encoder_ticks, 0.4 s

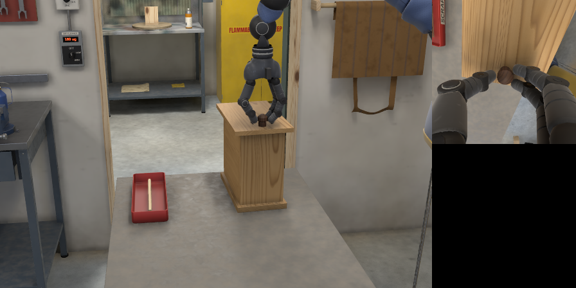R joints 127 27 -123 119 -62 22 -26, 660 -95 305, -1 1 -100, -92 -39 0, 29, tips 0 -26 176, 15 25 178, -15 25 178. Torso joints 794. Base. Camera 668 1509 797, 8 -94 -34, -100 -8 -1
3488,2360,652,3396,1346,2297,1753,29,0,-26,176,15,25,178,-15,25,178,794,0,0,2048

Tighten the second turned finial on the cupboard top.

3518,2343,611,3400,1390,2308,1254,28,0,-26,176,15,24,178,-15,24,178,793,0,0,2048
